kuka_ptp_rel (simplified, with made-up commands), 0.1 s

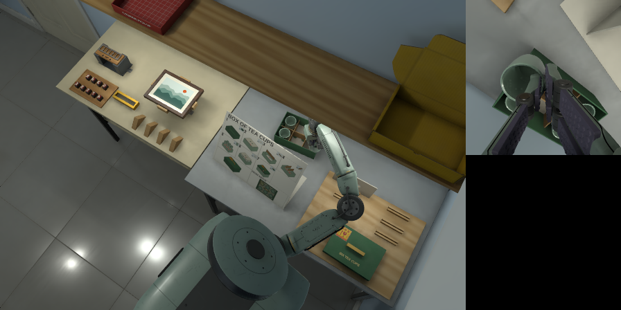R joints 30 108 -81 88 107 -99 11, 741 153 163, 0 -1 -100, -77 64 0, 4. Torso joints 609. Base. Camera 39 -130 1763, 25 30 -92, 65 -76 -7

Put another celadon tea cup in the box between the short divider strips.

PTP_REL {A1 -4.01, A2 -0.23, A3 -0.83, A4 -4.62, A5 -0.77, A6 -0.49, A7 -4.61}
GRIP(0.1)
